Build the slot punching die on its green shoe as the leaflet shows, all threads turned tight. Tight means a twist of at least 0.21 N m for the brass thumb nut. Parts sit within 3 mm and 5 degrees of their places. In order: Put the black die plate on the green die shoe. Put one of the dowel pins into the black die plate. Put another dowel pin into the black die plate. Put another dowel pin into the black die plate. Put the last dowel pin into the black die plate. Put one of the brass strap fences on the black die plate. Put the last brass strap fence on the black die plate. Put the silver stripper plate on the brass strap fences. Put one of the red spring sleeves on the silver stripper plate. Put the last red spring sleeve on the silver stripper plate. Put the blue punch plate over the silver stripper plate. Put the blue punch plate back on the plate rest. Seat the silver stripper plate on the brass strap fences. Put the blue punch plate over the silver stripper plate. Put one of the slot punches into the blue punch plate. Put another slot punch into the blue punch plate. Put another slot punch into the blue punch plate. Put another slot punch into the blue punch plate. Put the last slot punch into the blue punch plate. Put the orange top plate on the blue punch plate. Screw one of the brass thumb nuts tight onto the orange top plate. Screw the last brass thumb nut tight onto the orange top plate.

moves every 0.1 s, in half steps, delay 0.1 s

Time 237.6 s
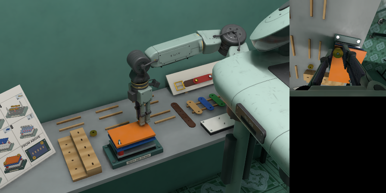C535 R489724530499600500557500418027e576660556

R499500498500486500500
R500500500500448500500e497526511
R500500500500410500500
R500500500500390500500
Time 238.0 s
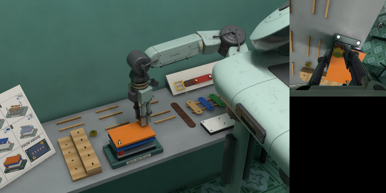C535 R489724529499600500576500435037e575664558

R500500500500388500500
R500500500500388500500
R500500500501386502500e491540511
R499502498501388502500
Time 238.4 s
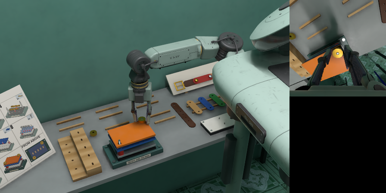C535 R489724529500600499599501512037e574672560

R499502498503388501500
R500500500502388499500
R500500500500388500500
R500500500500386500500e498506501
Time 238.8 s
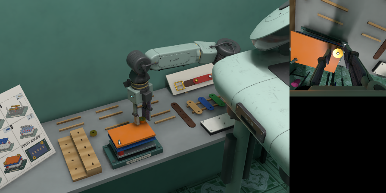C535 R489724529500600500558501582037e572679562

R500500500501388502500
R500498500501388502500e504492499
R501500502500388500500e506486498
R501500502502390499500
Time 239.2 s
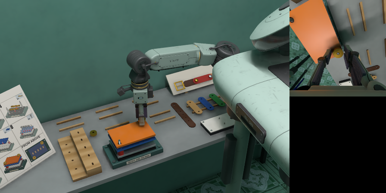C535 R488724529499600499478500598037e572677562

R502502499500388500500e500502500
R500502500500388500500e502496499
R500500500501388502500
R500498500501390502500e500502500
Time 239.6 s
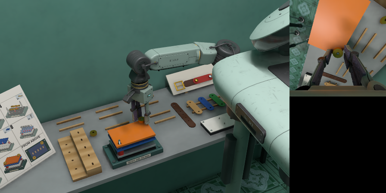C535 R489724529500600500413500550037e572678562

R500500500500386500500e502494499
R500500500502386499500
R500500500501386502500e500502500
R500500500501388502500e504494499
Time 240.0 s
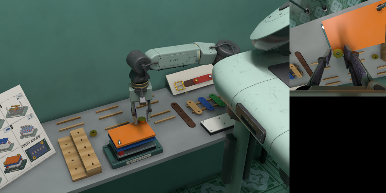C535 R489724529499600500405499469037e572678562

R501500502500388500500
R500500500500388500500e498502501
R498502501500388500500e499492498
R500500500503388501500
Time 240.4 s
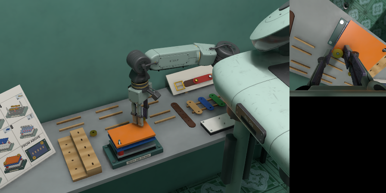C535 R489724529499600499459499409037e572678562

R500500500501396502485
R500500500500436500500
R500500500500488500500
R499500498500546500500
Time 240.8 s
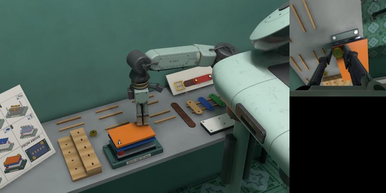C535 R489724530499600499516499401030e572681562

R500500500500590500500
R502500499499610498500
R502500499499614498493
R502500499499612498504
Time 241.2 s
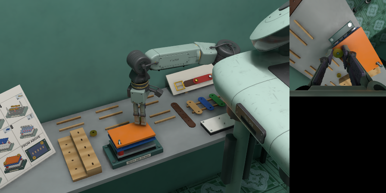C535 R489724530499600500453499412027e573675561

R499500498500612500500
R499500498500614500500
R499500498500612500500
R499500498498614501500e506478494
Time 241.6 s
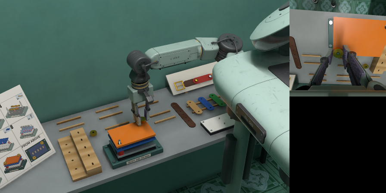C535 R489724529499600500403499476027e575668559

R500500500498610501500e501492497
R500500500499612498500e499494498
R499500498499614498500e496504501
R497500499500612500500
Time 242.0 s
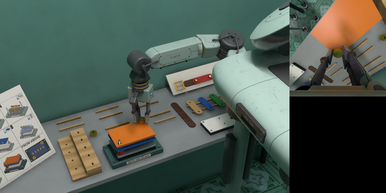C535 R489724529500600500417500556027e575667559

R498500501498614501500e501504502
R498500501498614501500e501504502
R498500501500612500500e498504501
R498500501499610498500e498502501
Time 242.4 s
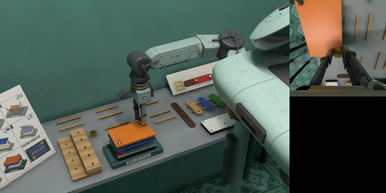C535 R489724529499600500486500599027e575666559

R498500501499612498500e499494498
R498500501500616500500e501502502
R500500500500614500500
R501500502500612500500e501504502
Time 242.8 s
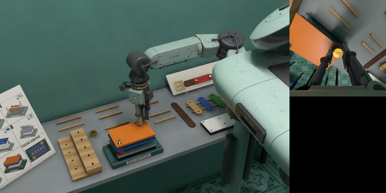C535 R489724529500600500563501577027e574666558

R501500502500614500500e500502500
R501500502500614500500e500502500
R501500502500614500500e500500500
R501500502498614501500e504496499
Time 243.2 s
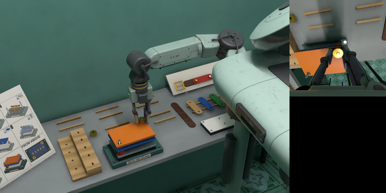C535 R488724529499600500600501505027e574666559

R501500502498614501500e500502500
R500500500499612498500e501494497
R500500500499606498500
R502500499499568498500
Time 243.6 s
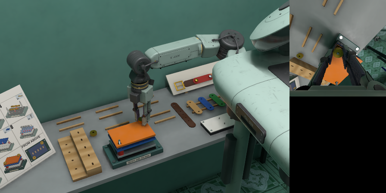C535 R488725529499600500571500429027e575664558

R502500499500524500500
hold
hold
R500500500500496500510
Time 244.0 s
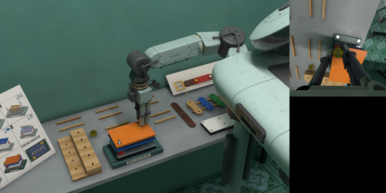C535 R488725529499600500555500416027e575662557

R500500500500484500500
R500500500500448500500
R500500500500410500500
R500500500500390500500e492542515
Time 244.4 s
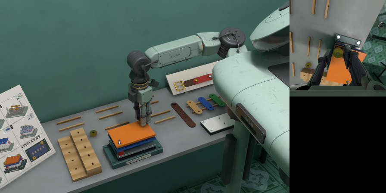C535 R489725529499600500575500433037e575666558

R499500498500386500500
R499500498500388500500
R499500498501388502500
R500500500501386502500e492538509
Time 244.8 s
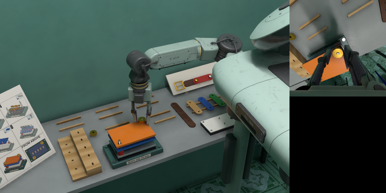C535 R488724529500600499599501511037e573674561

R500500500502388499500
R500500500502386499500
R500500500500388500500e502498499
R502502499500386500500
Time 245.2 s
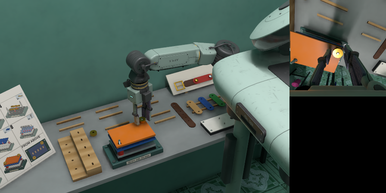C535 R488724529499600499558501581037e572678562

R502500499501388502500e503504501
R500500500501386502500e502494499
R500500500500388500500
R500500500500388500500e501508502
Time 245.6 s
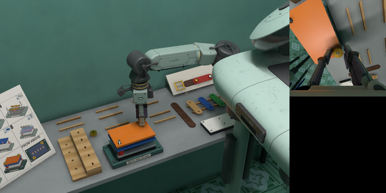C535 R489724529499600500489500599037e572678562

R500500500501386502500e504494499
R501500502501386502500
R500500500500390500500e496508501
R500500500500388500500e499494498
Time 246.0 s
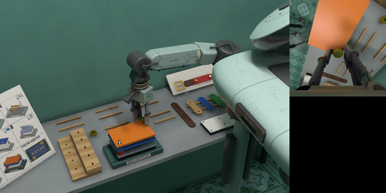C535 R489724529499600499413500550037e572679562

R500500500503388501500
R500500500503386501500e498506501
R500500500500386500500e502494499
R501500502500386500500
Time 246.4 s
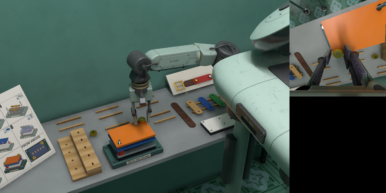C535 R489725529499600500405499470037e572679562

R500500500500386500500e496508501
R498502501500388500500e499492498
R500500500503386501500
R500498500501386502500
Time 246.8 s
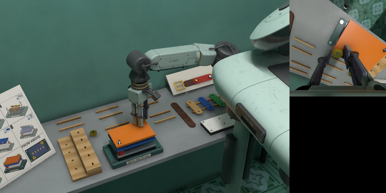C535 R489725530500600499459499409037e572679562

R500500500500396500478
R498500501500438500500
R500500500500488500500
R500500500500546500500
